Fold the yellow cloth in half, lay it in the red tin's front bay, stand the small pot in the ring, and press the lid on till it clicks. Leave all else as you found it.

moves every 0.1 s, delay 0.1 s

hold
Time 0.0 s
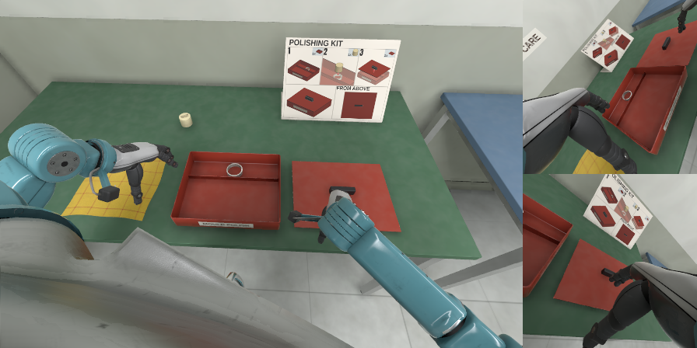C555 R542641317500600500546500589096t515488623i523605624m506606625e579600239 L438614329500600500454500411096t515512623i521394624m504394625e389586249

hold
Ri501500500
Ri502500500m501500500
Rm502500500
Rm502500500
hold
Ri501500500
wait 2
B500503503
B500511511
B499522522
B498533533
B497542543
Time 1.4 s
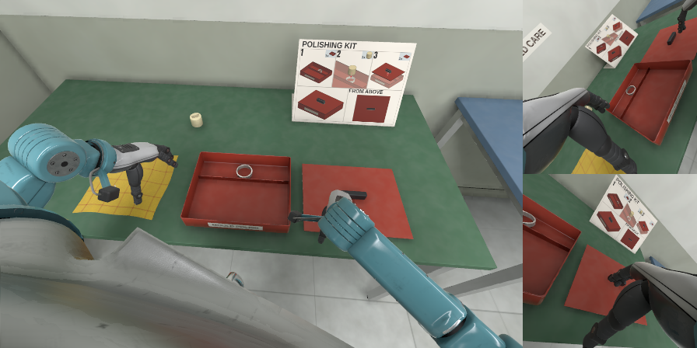C555 R542641317500600500546500589096t515488623i524605624m506606625e580600238 L437614329500600500454500411096t515512623i521394624m504394625e390586250

B496550552
B495556558
B495561563
B494564566
B494566567
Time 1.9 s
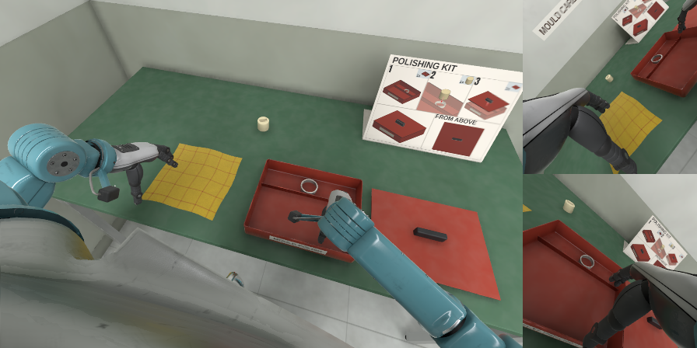C555 R542641317500600500546500589096t515488623i524605624m506606625e583600235 L438614329500600500454500411096t515512623i521394624m504394625e393586250

B494565566
B494562564
B494558560
B495552554
B497544546
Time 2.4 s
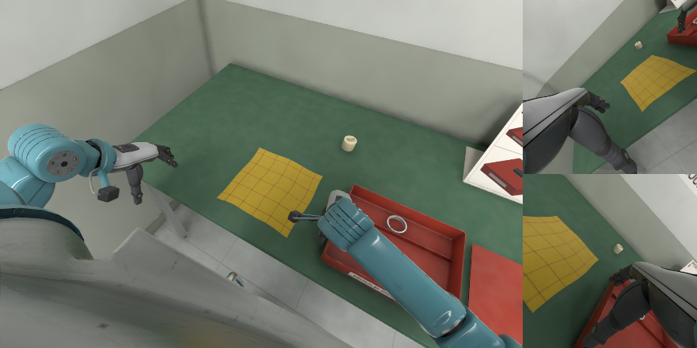C555 R542641317500600500546500589096t515488623i524605624m506606625e582600236 L438614329500600500454500411096t515512623i521394624m504394625e392586250

B498535537
B499525526
B499515515
hold
hold
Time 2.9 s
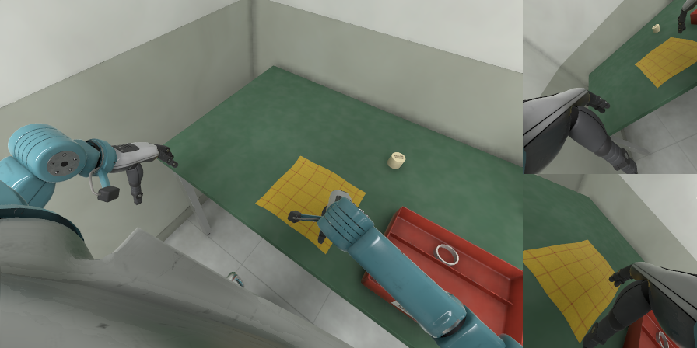C555 R543641317500600500546500589096t515488623i524605624m506606625e580600239 L438614329500600500454500411096t515512623i521394624m504394625e390586249

hold
hold
hold
hold
hold
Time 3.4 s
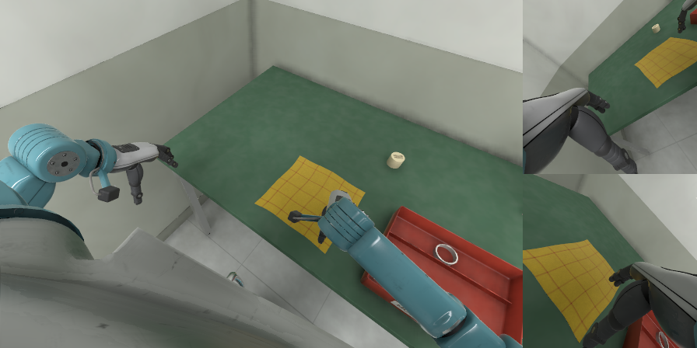C555 R542641317500600500546500589096t515488623i524605624m506606625e579600239 L438614329500600500454500411096t515512623i521394624m504394625e389586249

R505501504500501500500t500501500i500497501m500499500 L511504505500501500500t500499500i500501500m500501500
R509502508500503500500t500506501i500490501m500493500 L522509511t500494501i500506501m500507500
R514502513500505500500t500509501i500487501m500488500 L535513517500502500500t500489501i500511501m500512500
R517503515500505500500t500508501i500495500m500488500 L544516519500503500500t500492501i500507501m500512500
R518504516500506500500t500506501i500496500m500495500 L548518520500504500500t500494500i500505500m500505500
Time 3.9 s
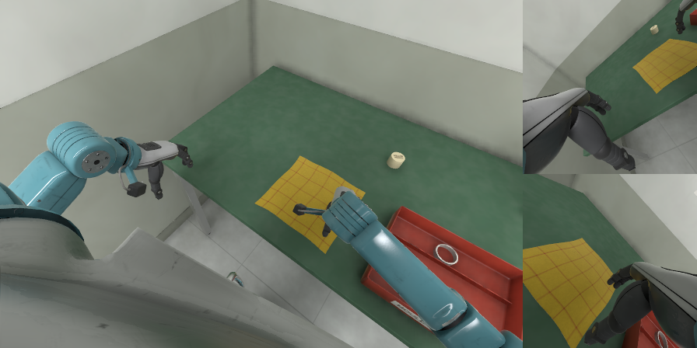C555 R547642321500600500550500586086t515495624i524594626m506598625e579599240 L449618334500600500452500412086t515504624i521403625m504403625e391589258

R518505517500506500500t500501500i500501500 L549518521500504500500t500497500i500502500
R518506516500507500500t500509501i500495500m500497500 L548517521500503499500t500486501i500509501m500503500e535522534
R518508515501507500500t500501500i500499500m500498500 L548517521500503499500t500498500i500501500m500501500
R516510514501506500500t500505500i500498500m500497500 L549518521501504499500t500490501i500506501m500504500
R513512512501504500500t500514500i499493500m500492499 L549518521501504499500t500505499i500498499m500501500
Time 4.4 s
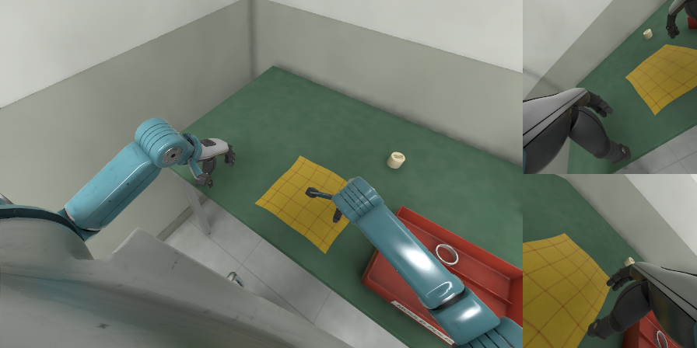C555 R556645329500600500560500580075t515502625i524592626m506592625e578597244 L474627345499600499447499415071t515495625i521409626m504407625e406599278

R510515509t499500500i500499500m500499500 L549518521500503499500m499500500
R507518506t500496499i500502500m500502500 L549517521500503500500m500499500
R504520503500500500500t500492499 L548518521501503500500
R501521500e496500501 L548518521501504499500t500501500
R500521500e496501501 L548520520500504499500
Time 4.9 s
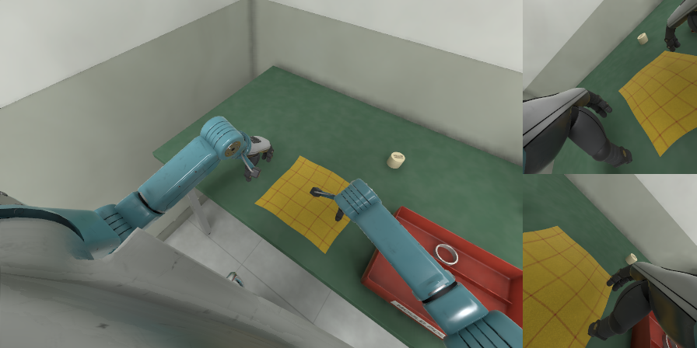C555 R560654333500600500562500578075t515502624i524592626m506592625e576597246 L499637356499600500442499419075t515499624i521408625m504408625e429605291

R500520500e494502501 L546523519500504499500
R499517499e495502500 L538530516
R499511500 L528536512
R500508500 L515541505
R500507500 L506543501501501499500e506499502
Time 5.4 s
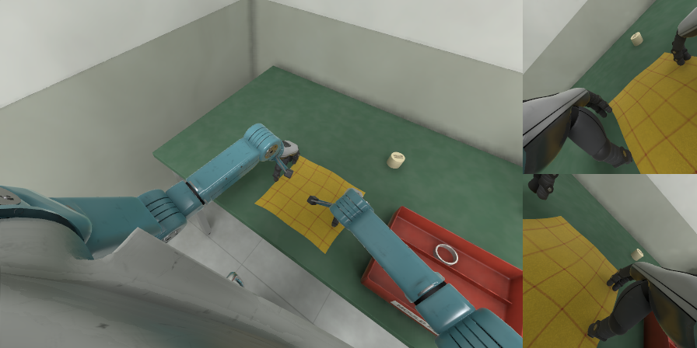C555 R560663333500600500562500578076t515501624i524592626m506592625e573598247 L519652365499600500438499421076t515499624i521408625m504408625e448603298

R500507500 L501535499e500498503
R500507501 L498523500500500499500
R500506500 L499514499
R500504500 L500510499
R500504499 L501506500
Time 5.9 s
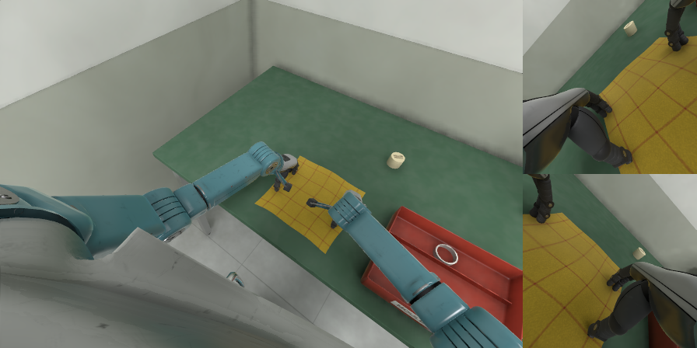C555 R560666333500600501562499578076t515501624i524592626m506592625e572598248 L519666365500600500438500422076t515499624i521408625m504408625e451603299

Rm501501501 L500505499
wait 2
Rt500507500i500496499m501494500 L499503499t500493500i500507500m500506500
R500502499t500513500i500490499m500489500 L499502499t500487500i500512500m500512500
Ri500489500m500488500 Lt500487500i500513500
Rt500513500i500487500m500488500 Lt500487500i500512500m500512500
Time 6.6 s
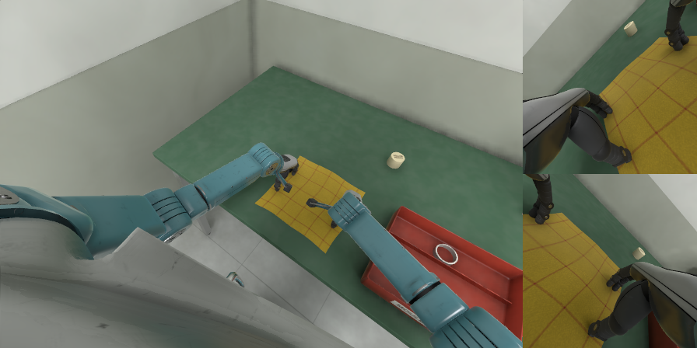C555 R560666333500600501562499578069t515504624i524588625m506590625e572598248 L519666366500600501438501422067t515495624i521414625m504411625e451603299

Rt500512500i500487500m500501500 L499502499t500488500i500512500m500512500
Rt500511500i500488500 Lt500489500i500512500m500512500
Rt500506500i500488500 Lt500490500i500512500m500512500
Rt501498500i500489500 Lt500490500i500512500m500512500
Rt501511499i499497499m500493500 Lt500490500i500506500m500511500
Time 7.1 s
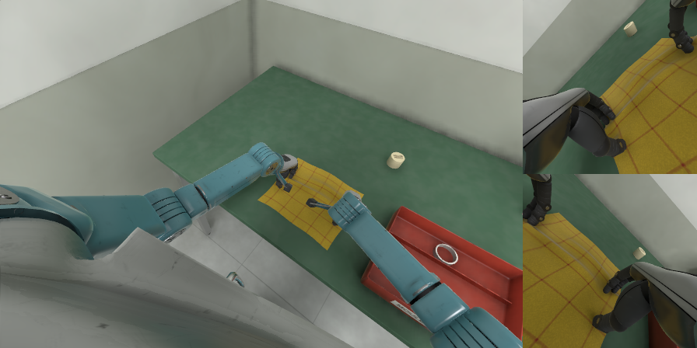C555 R560666333500600500562500578048t514514625i524569625m506586625e572598248 L519666366500600501438501422037t515481624i521430626m504428625e451603299

Rt502524495i498492497m500485498 Lt500489500i500507500m500505500
Rt503535491i498488495m500480496 Lt500495499i500507498m501502499
Rt503531490i499487496m499482496 Lt501483495i499516495m501507497
Rt502519493i499489497m499487497 Lt502473490i498523492m501511496
R500500500t501511497i499490498m500491499 Lt502473489i499520492m500511496
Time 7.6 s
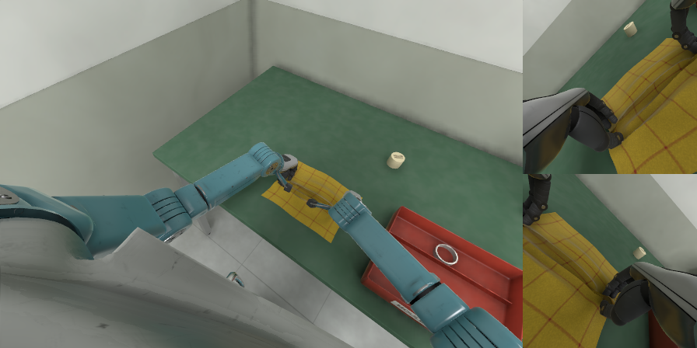C555 R560666333500600500562500578005t517542618i522557622m506568622e572598247 L519666365500600500438501422014t516470624i521441625m504439624e451603299

Rt501511496i499489497m500494499 L499501500t502483493i500512495m500507498
R500500500t501513495i498487496m500494499 Lt501489496i500508497
Rt501514494i498485495m500493498 Lt500494498i498505499m500505499
Rt501515494m500493498 L499501500t500497500i498503500
Rt501514495i498485496 Lt500500501i499502500m500504500
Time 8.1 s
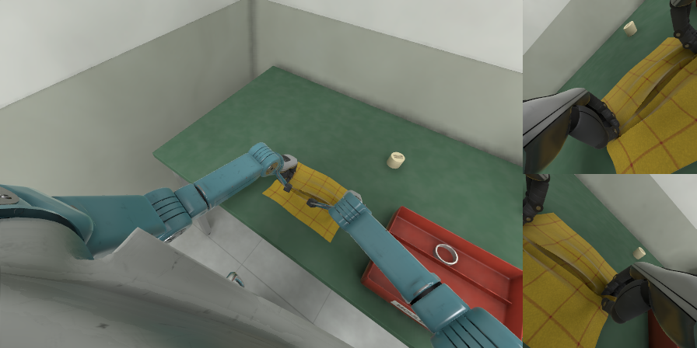C555 R560666333500600500562500578000t517544619i523556624m506561622e572598247 L519666365500600500438500422000t516459621i521450623m504443624e451603299

Rt500511497i497487497m500495499 Lt500501501i500501500m500503500
Rt499507498i497489497m500496499 Lt500502501
Rt499503499i497491497m500498500 Lt500502501i500500501
Rt499501501i497492498 Lt499503501
Rt499498501i498494498m500500501 Li500499501m500502500
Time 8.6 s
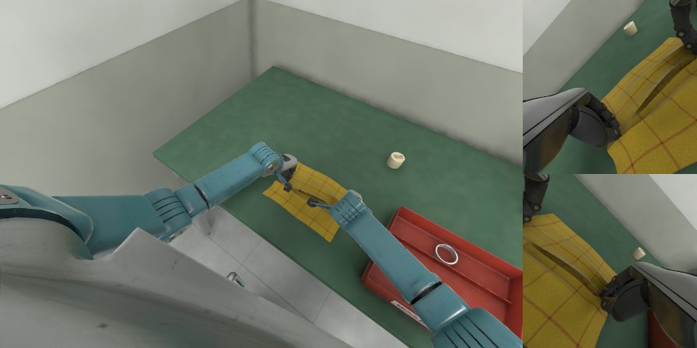C555 R560666333500600501562500578000t517543621i525554626m507561623e572598247 L519666365500600500438500422000t516462623i521450624m504444625e451603299

Rt499497502i499495499
Rt500502500i498493498m500498500 Lt500498499i500501499m500504499
Rt501504499 L499502499t501493498i500504498m500505498
Rt501505499i498493498m500497499 Lt501492498
R499502499i498492497 Li500504499
Rt501506498
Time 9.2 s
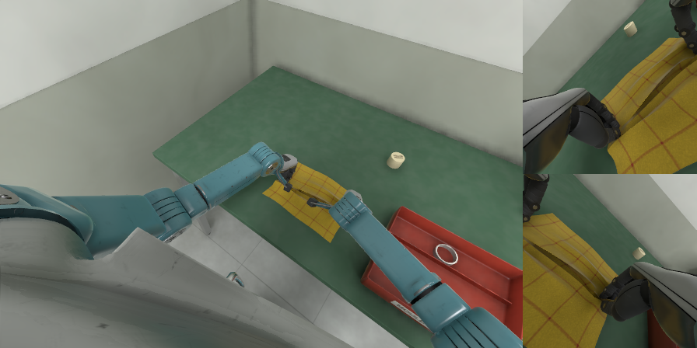C555 R560666333500600501562500578001t515540623i524553626m507561624e572598247 L519665365500600500438500422000t516461623i521452623m504445625e451603299

Rm499497499 Lm501505498
R499501499 L499501500
R499499499 L499499500i499504499
R499495500m500497499 L499495499
R500490500 L499490499t501493498m500505498
R500483500 L500483500m500503499
R500478500 L501478500i500505498
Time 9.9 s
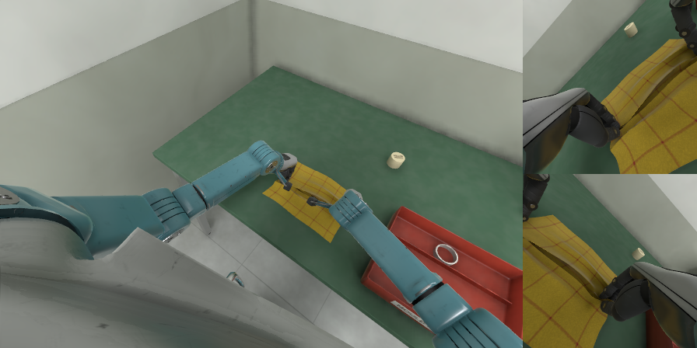C555 R560663332500600500562500578001t515540623i524552626m506559624e573598247 L519663365500600500438500422000t515461623i521452625m504449624e450603299

R501478500 L500478500t501494498m500502500
R500482500 L500482500
R500488500 L500488500
Lt501494498m500502499
Li499506498
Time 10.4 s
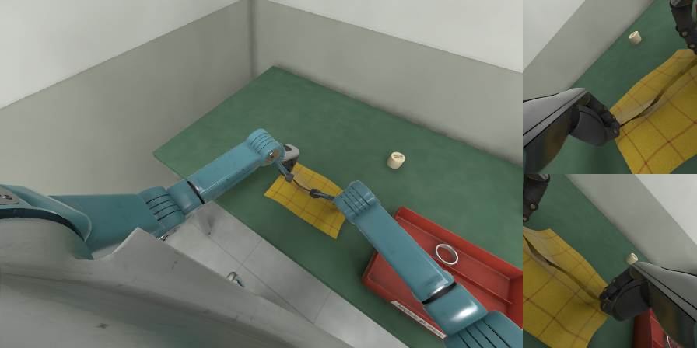C555 R560654332500600500562500578000t515540623i524552626m506559624e576597246 L519654365500600500438500422000t515460623i521452625m504450624e448602300

R500500500
hold
Lt501493498
Lm500502499
hold
R500498500 L500497500
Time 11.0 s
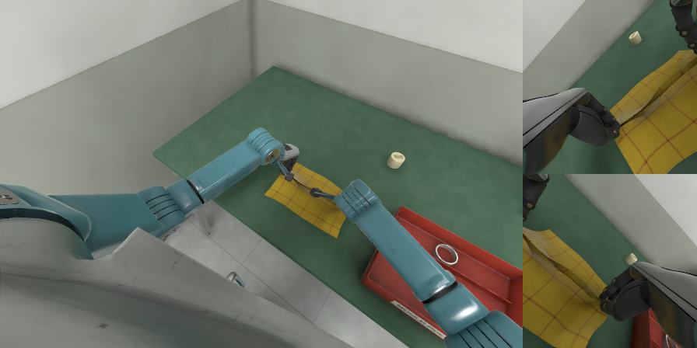C555 R560653332500600500562500578000t515540623i524552626m506559624e576597246 L519653365500600500438500422000t514460623i521452625m504450624e448602300

R500490500501500499500 L500489500502500499500
R500480500503500497500 L500480500503500498500
R499470499505500496500e509497499 L499471499504500496500
R499465499506500496500e510496500 L499465499505500496500t502492498
R500463499506500495500e509496501 L499463499506500496500i499505498m500503499
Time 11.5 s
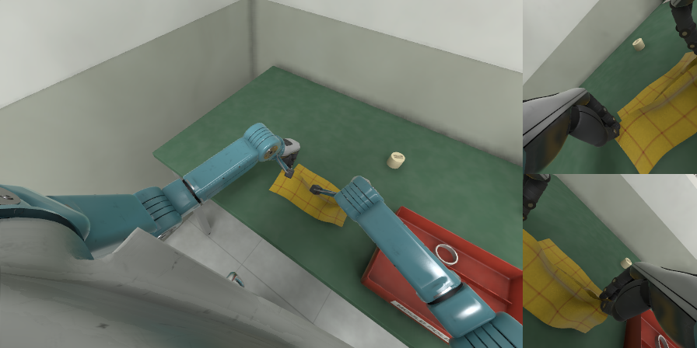C555 R560646332503600504562495578000t515540623i524552626m506559624e578596246 L519646365503600504438505422000t514460623i521453625m504450624e445603299

R499463499505500495500 L499463500506500495500i499506498
R499462499505500495500 L499463500506500495500
R499464499505500496500 L499464499505500496500
R500471500505500496500 L499471499504500497500
R500479500 L500479500503500497500i500505498
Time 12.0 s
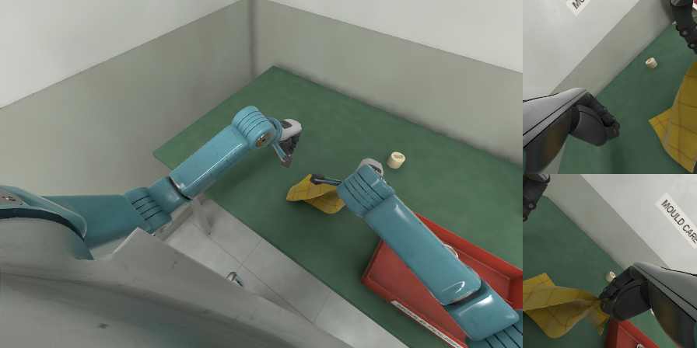C555 R560626332511598515561481577000t515540623i524552626m506559624e582594247 L519626365512598515439519423000t513460623i521452625m504452624e441602299

R500490500501500499500 L500490500
R499497500 L500497500i500504498
Lt502499500i500501500m501499501
Lt502500500i500500499
hold
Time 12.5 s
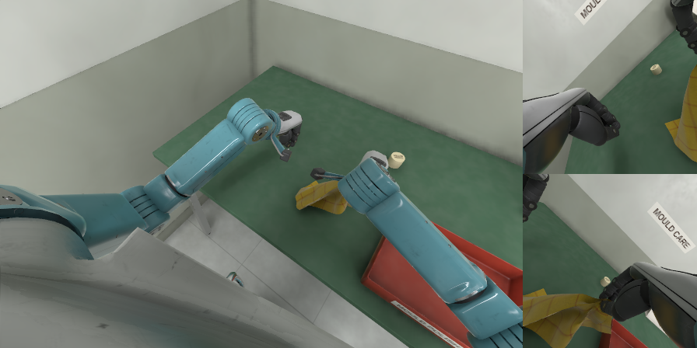C555 R560620332514597518560478576000t515540623i524552626m506559624e582593247 L519620365514597517439522424000t514459623i522451625m504451624e440602300

Li500501499
B499498497
B497492485
Li499502500 B493483469
Lt501499500 B489474454
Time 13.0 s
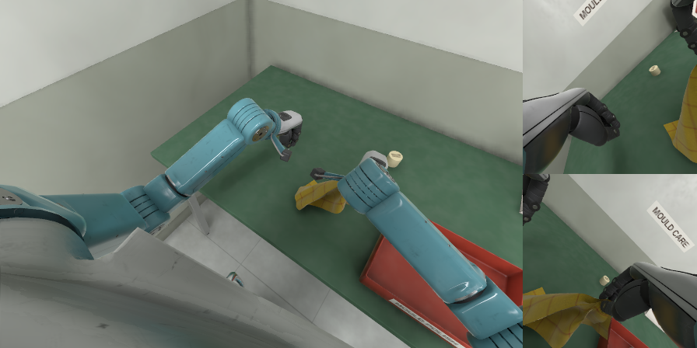C555 R560620332514598517560478577000t515540623i524552626m506559624e583593247 L519620365514597517439522424000t514460623i522450625m505450625e441602299

B486467443
B484464436
B484464434
B485466438
B487471447
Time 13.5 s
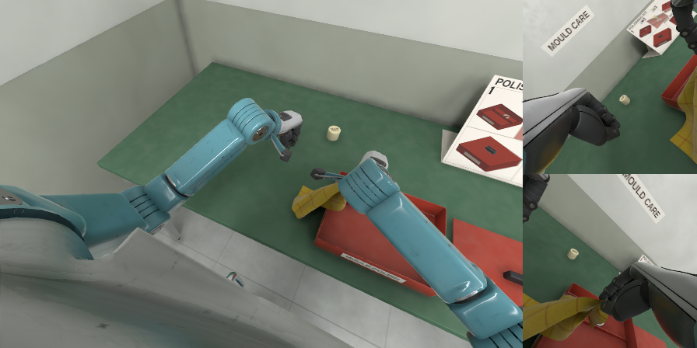C555 R560620332514598517560478577000t515540623i524552626m506559624e582594247 L519620365514598517439522424000t514460624i521450625m505450625e440602300

B490478460
B494487476
R498500502500500499500 B498496491
hold
L499501501500500500500
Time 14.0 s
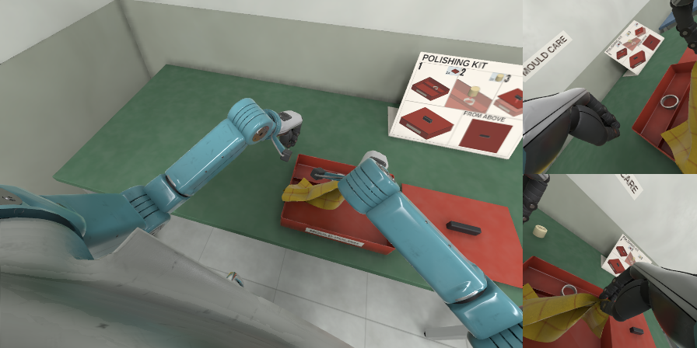C555 R560620333514597518560478577000t514540623i524552626m506559624e582594248 L519620365514597517439522424000t514460624i521450625m505450625e440602300

L500500500
hold
hold
hold
hold
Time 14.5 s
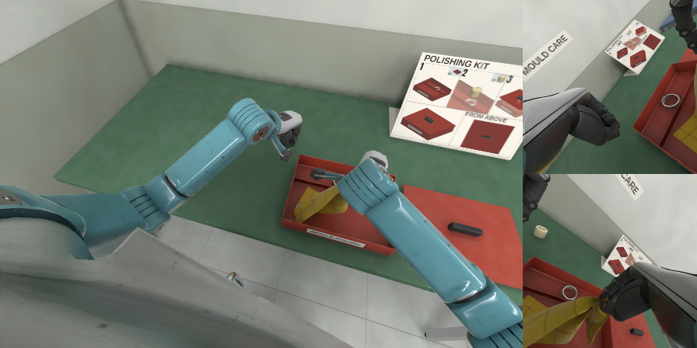C555 R560620332514597518560477576000t514540623i524552626m506559624e582593248 L519620365514597517439522424000t514460624i521450625m505450625e440602300

hold
hold
hold
hold
hold
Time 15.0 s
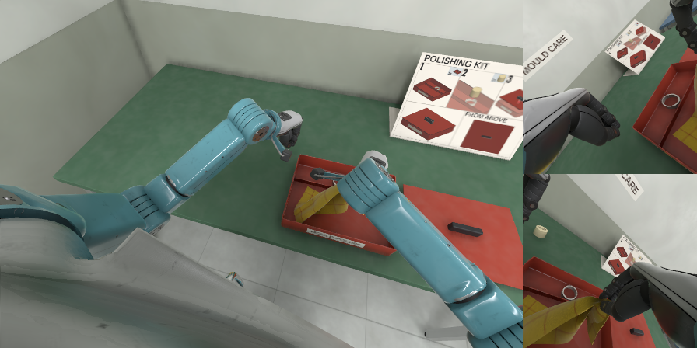C555 R560620332514597518560477576000t514540623i524552626m506559624e582593247 L519620365514597517439522424000t514460624i521450625m505450625e440602300

hold
hold
hold
hold
hold
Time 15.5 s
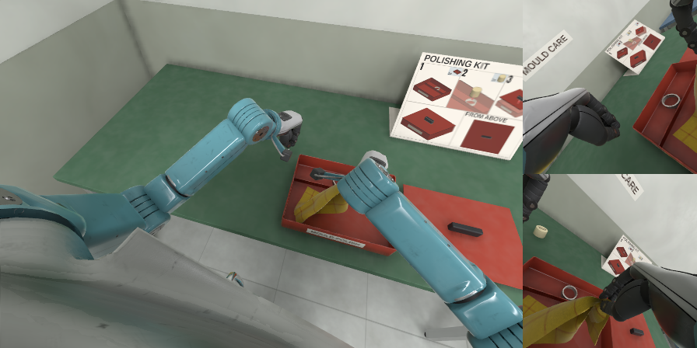C555 R560620332514597518560477576000t514540623i524552626m506559624e582593247 L519620365514597517439522424000t514460624i521450625m505450625e440602300

hold
hold
hold
hold
hold
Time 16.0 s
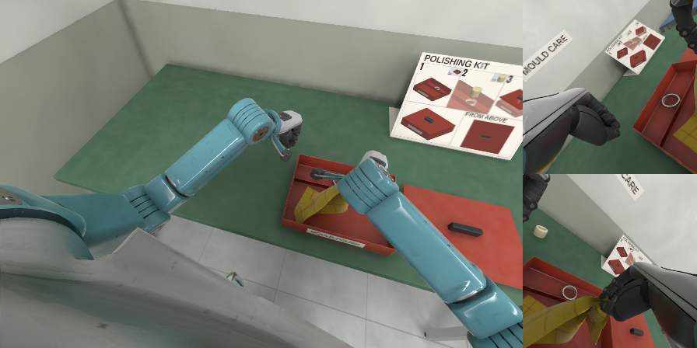C555 R560620332514597518560477576000t514540623i524552626m506559624e582593247 L519620365514598517439522424000t514460624i521450625m505450625e440602300

L500502496498497498500
L499505492495494496500t501502500i500497500m499496500
L498508488492492494500t501515502i501483502m499482502
L498510486491490493500t501525501i502471501m500471501
L498510485490489493500t500525500i500473500m500477500
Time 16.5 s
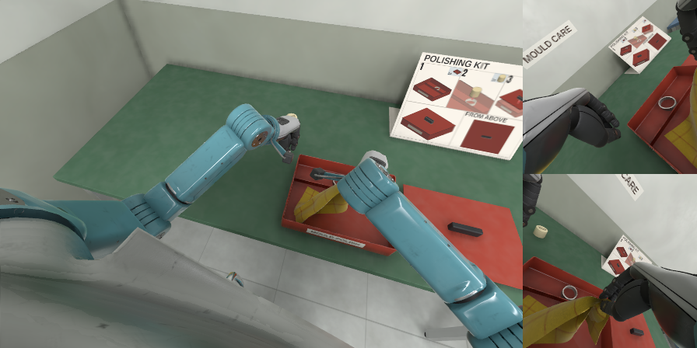C555 R560620332514597518560477576000t514540623i524552626m506559624e582593247 L519623361519598511448519417011t515467625i522442626m504441626e441604296

L498510484490488493500t500517499i499482498m500486498
L498511483490488492500i499492499m500492499
L498511484490488492500
L498511484490489492500e498505484
L498511484490489492500e492503488
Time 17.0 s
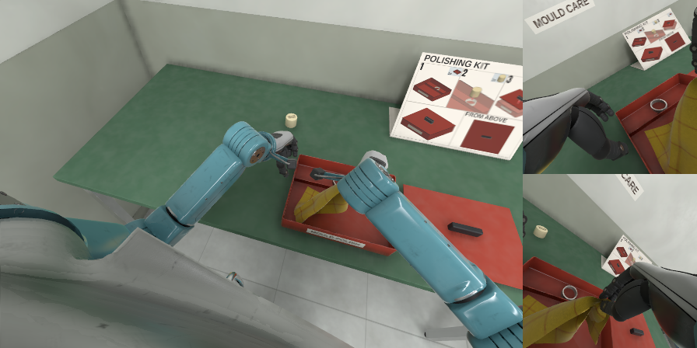C555 R560620332514597518560477576000t514540623i524552626m506559624e582593248 L518628352532595498470509405055t515489624i521418626m504419625e443609286

L497511484490489492500e489502490
L498511484490488493500e491502490
L499511484490488493500e495503487
L500511485490489492500e496503486
L500513487490489492500e495502489
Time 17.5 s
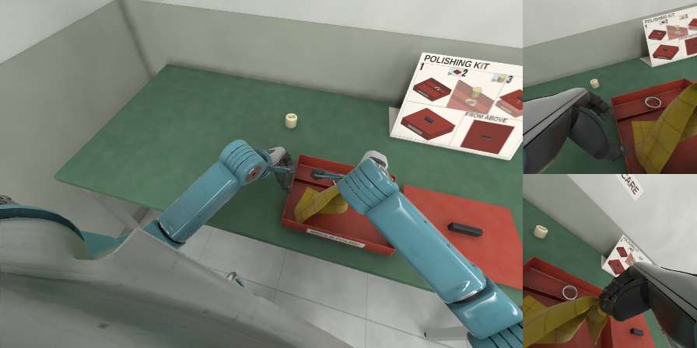C555 R560620332514597518560477576000t514540623i524552626m506559624e582593247 L518634343546588490491494401056t515489624i521418626m504418625e439610279

L502513488490489492500e494501492
L504515488492491494500e494501494
L506517488494493496500e499502491
L509519489e503502490
L512520490499499499500e503501496
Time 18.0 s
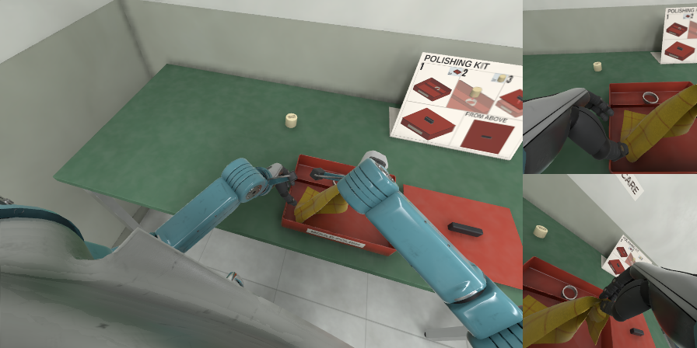C555 R560620332514597518560477576000t514540623i524552626m506559624e582593247 L520641337558580486505480402056t515489624i521418626m504418625e437611274

L513521492e501500503
L513520495e501499508
L512517497e503499508
L510512498e503499506
L506508499
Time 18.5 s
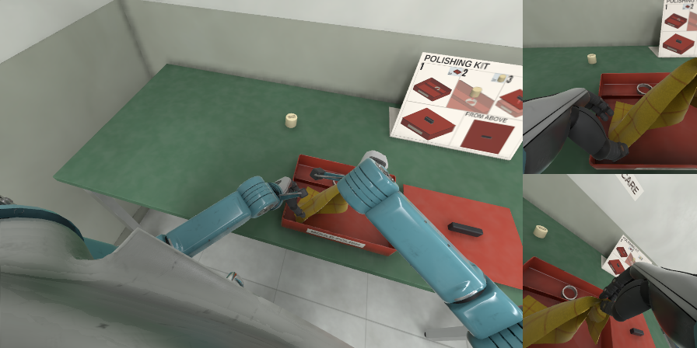C555 R560620332514597518560477576000t514540623i524552626m506559624e582593247 L527651333558580486505479402056t515489624i521418626m504418625e438611275

hold
L501501500
hold
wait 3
L502502499
L504505499
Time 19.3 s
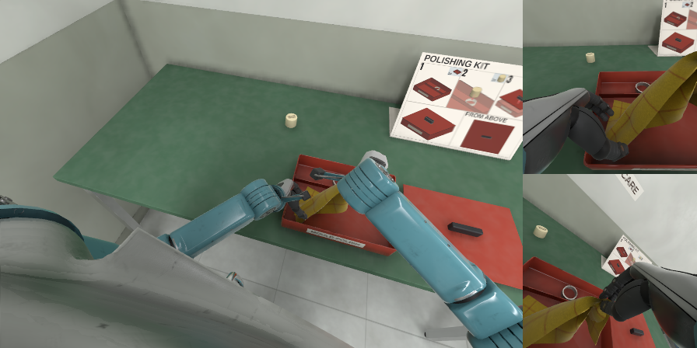C555 R560620332514597518560477576000t514540623i524552626m506559624e582593247 L528653333558580486505479402056t515489624i521418626m504418625e439611276

L507507499
L508508500e504499506
L509509500e503498509
L509509500e504498508
L508507499e504499506
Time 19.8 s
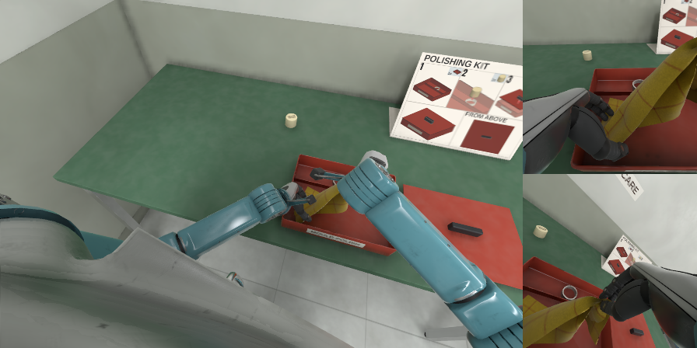C555 R560620332514597518560477576000t514540623i524552626m506559624e582593247 L532657333558580486505479402056t515489624i521418626m504418625e441611278

L505505499e502499506
L502503500
hold
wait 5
L500500501t500496500i500503500m500503500
L501500501t500494500i500505500m500505500
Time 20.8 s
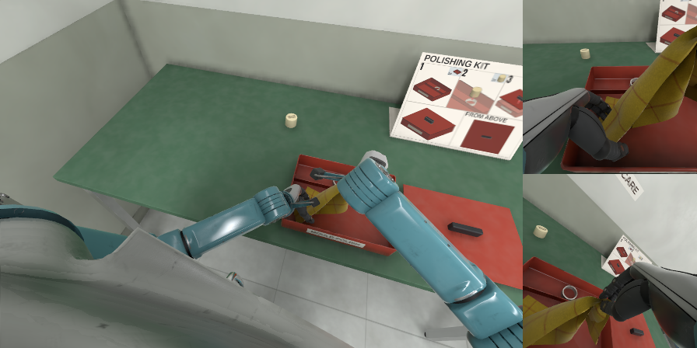C555 R560620332514597518560477576000t514540623i524552626m506559624e582593247 L534659333558580486505479402056t515489624i521418626m504418625e443610280

Lt500494500m500505500
Lt500495500i500505500m500505500
Lt500496500i500506500m500505500
Lt500496500i500506500m500505500
Lt500496500i500506500m500505500
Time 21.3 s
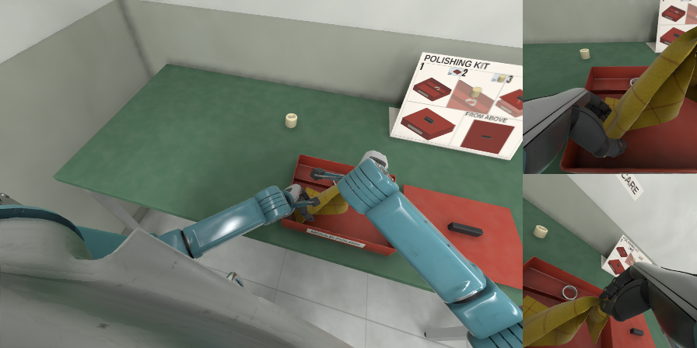C555 R560620332514597518560477576000t514540623i524552626m506559624e582593247 L534659333558580486505479402042t515482624i521425626m504425625e443610280

Lt500496500i500506500m500505500
Lt500496500i500506500m500505500
Lt500496500i500506500m500505500
Lt500496500i500506500m500505500
Lt500496500i500507500m500505500
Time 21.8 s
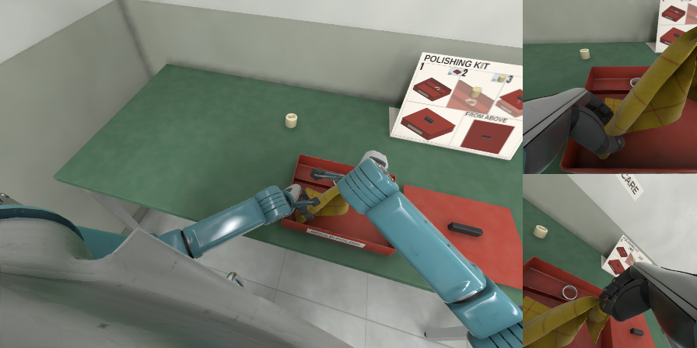C555 R560620332514597518560477576000t514540623i524552626m506559624e582593247 L534659333558580486505479402028t515477624i521434626m504433625e443610280

Lt500496500i500507500m500505500
Lt500495500i500507500m500505500
Lt500495500i500507500m500505500
Lt500495500i500507499m500505500
Lt500495500i500507499m500505500
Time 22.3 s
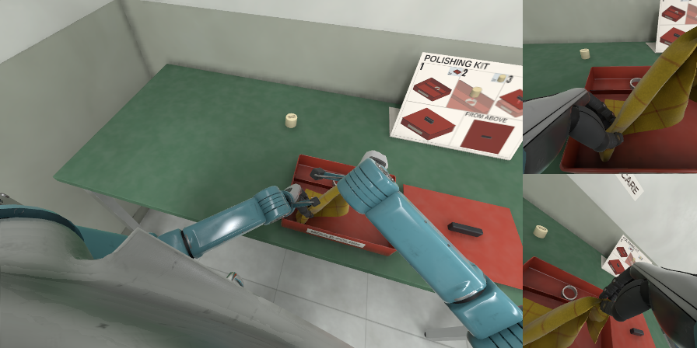C555 R560620332514597518560477576000t514540623i524552626m506559624e582593247 L534659333558580486505479402013t515470624i521444626m504440625e443610280

Lt500495500i500507499m500505500
L499499500t500495500m500505500
L498498500t500495500m500506500
Lt500494499m500506499
Lt500492499m500506499
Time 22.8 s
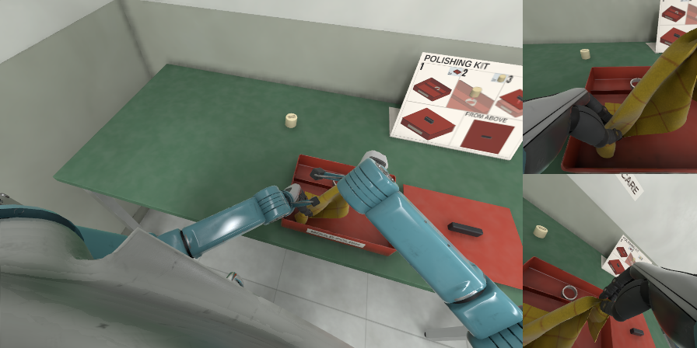C555 R560620332514597518560477576000t514540623i524552626m506559624e582593247 L534658333558580486505479402001t515466625i522452625m504447626e442610280

L500500499t500493498i499504498m500502499
Lt501489497i499507498m500502499
Lt501485495i498509496m500503498
hold
hold
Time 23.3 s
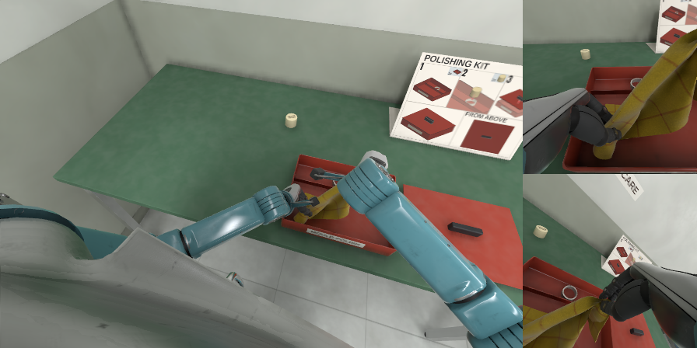C555 R560620332514597518560477576000t514540623i524552626m506559624e582593247 L534658333558580486505479402000t515464625i522451625m504451625e442610280

hold
hold
hold
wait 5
R505500496500498500500 L500495499502502502500
R511500493500496500500 L501489499505503505500
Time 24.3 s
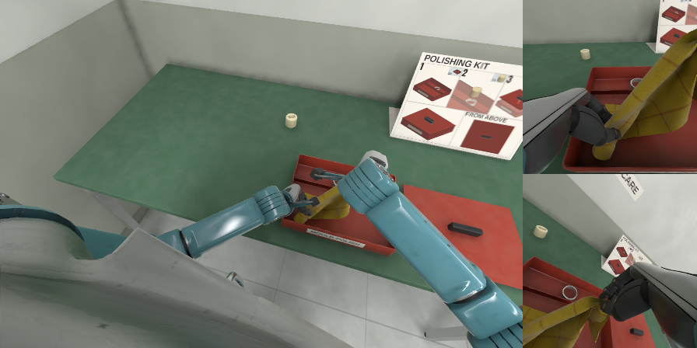C555 R560620332514597518560477576000t514540623i524552626m506559624e582593247 L534658333558580486505479402000t514464625i520450625m504451625e442610280

R516500490500495500500 L502485498507504508500
R517500489500495500500 L502482497507505509500
R518500487500494500500 L502480497508506510500
R518500487500493500500 L502478497509506511500
R518500486500492500500 L502475496510506511500
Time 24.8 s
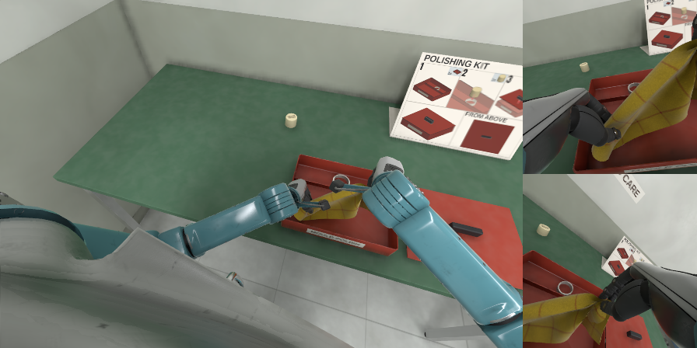C555 R568620327513597519553477582000t514540623i524552626m506559624e591593239 L534650332546589492499491400000t514464625i520450625m504451625e444610282

R517500487500492501500 L503472496510507511500
R514500487500492501500e521492480 L503472496510507512500e509496513
R512500488500493500500e520491482 L503471496510507512500e510495514
R510500489500493500500 L502471496510507512500e511495513
R508500490500493500500 L502471496510506511500e512495511
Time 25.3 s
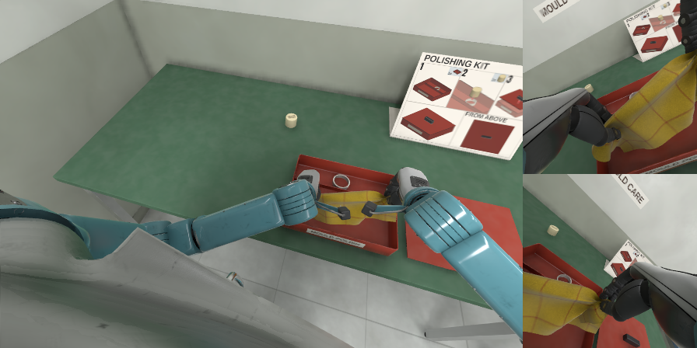C555 R576620320510597521541477588000t515540623i524552626m506559624e602590228 L534636330526596505487509401000t514464625i520450625m504451625e448608287

R505500491500493500500 L502473496509506510500
R504500492500494500500 L502475496508506509500
R502500494500495500500 L502479497507505509500
R501500495500496500500 L501483498505503507500
R500500498500497500500 L501490499503502504500
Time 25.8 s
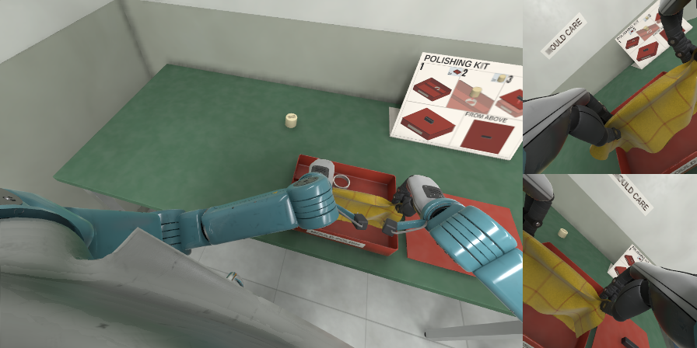C555 R578620316507597522531477592000t515540623i524552626m506559624e608587222 L534623329510598519474521406000t514464625i520450625m504451625e454606292

hold
R500500500
hold
L500500500
hold
